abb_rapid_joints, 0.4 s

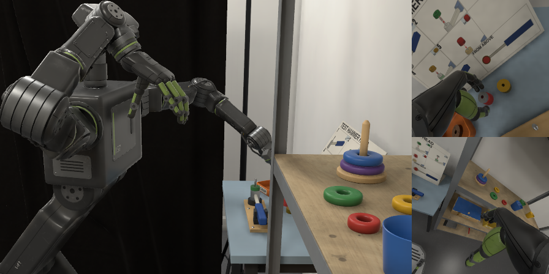R joints 133 63 -66 133 -67 109 -105, 270 -220 424, 0 0 -100, 100 -1 0, 96, tips 15 -12 123, 21 106 124, 4 106 125, -13 107 122, -28 104 102. L joints 90 64 -116 96 -130 42 -114, 535 378 37, 0 0 -100, -98 -18 0, 43, tips 15 -18 124, 23 -76 126, 7 -76 125, -10 -41 66, -22 -39 60. Torso joints 408. Base. Camera 591 -1173 636, -21 94 -25, 98 22 1
T_ROB_R: MoveAbsJ [133.0,63.0,-66.1,132.6,-67.3,109.4,-105.4], vmax, fine, tool0;
T_ROB_R: g_MoveTo 96.0;
T_ROB_R: Set_thumb [15.0,-12.1,123.1];
T_ROB_R: Set_index [21.1,105.7,124.2];
T_ROB_R: Set_middle [4.0,106.3,125.3];
T_ROB_R: Set_ring [-12.5,106.7,121.6];
T_ROB_R: Set_little [-28.2,104.4,102.2];
T_ROB_L: MoveAbsJ [90.4,64.4,-115.7,96.1,-130.3,42.0,-114.2], vmax, fine, tool0;
T_ROB_L: g_MoveTo 42.7;
T_ROB_L: Set_thumb [14.7,-18.0,124.4];
T_ROB_L: Set_index [23.5,-75.8,125.6];
T_ROB_L: Set_middle [6.5,-75.6,125.0];
T_ROB_L: Set_ring [-9.7,-40.6,65.8];
T_ROB_L: Set_little [-21.5,-38.7,59.8];
Set_torso [407.7];
Set_base [0.0,0.0,0.0];

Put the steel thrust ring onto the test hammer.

T_ROB_R: Set_thumb [14.9,-12.0,123.1];
T_ROB_R: Set_ring [-12.6,106.7,121.6];
T_ROB_L: MoveAbsJ [90.3,64.4,-115.7,96.1,-130.5,41.9,-114.0], vmax, fine, tool0;
T_ROB_L: g_MoveTo 32.4;
T_ROB_L: Set_thumb [14.7,-23.0,124.4];
T_ROB_L: Set_index [23.5,-69.8,125.6];
T_ROB_L: Set_middle [6.5,-70.6,125.0];
T_ROB_L: Set_ring [-9.7,-40.6,65.5];
T_ROB_L: Set_little [-21.4,-38.7,59.9];
Set_base [-0.1,0.1,0.0];
